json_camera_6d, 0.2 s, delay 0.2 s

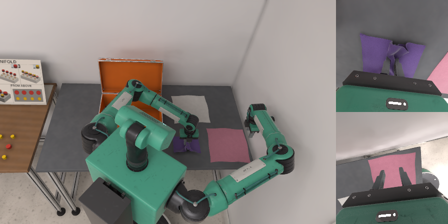R 487 122 1474, 6 63 78, 2 78 -63, 41. L 118 194 1561, -7 65 76, 100 1 8, 12. Base. Camera 1329, 8 -64 -77
{"right": {"position": [0.487, 0.122, 1.474], "rotation": [0.998, -0.054, -0.038, 0.018, 0.777, -0.629], "gripper": 0.041}, "left": {"position": [0.118, 0.194, 1.561], "rotation": [-0.043, -0.764, 0.644, 0.996, 0.014, 0.083], "gripper": 0.012}, "base": [0.000, 0.000, 0.000]}

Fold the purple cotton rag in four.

{"right": {"position": [0.487, 0.122, 1.475], "rotation": [0.998, -0.054, -0.038, 0.018, 0.777, -0.629], "gripper": 0.041}, "left": {"position": [0.118, 0.199, 1.564], "rotation": [-0.043, -0.764, 0.644, 0.996, 0.015, 0.084], "gripper": 0.009}, "base": [0.000, 0.000, -0.001]}
